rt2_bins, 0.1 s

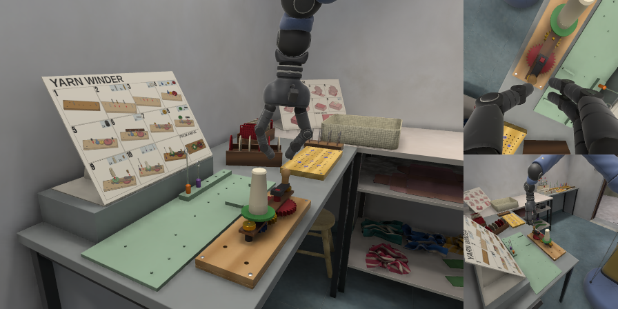R 501 -744 157, 5 7 -100, 93 35 8, 27, tips 0 -25 176, 15 24 178, -15 24 178. Base. Camera 320 -13 373, 38 -88 -29, -92 -39 0

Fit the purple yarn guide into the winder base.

0 131 128 129 129 128 143 210 128 128 128 128 128 128 128 128 128 128 128 128
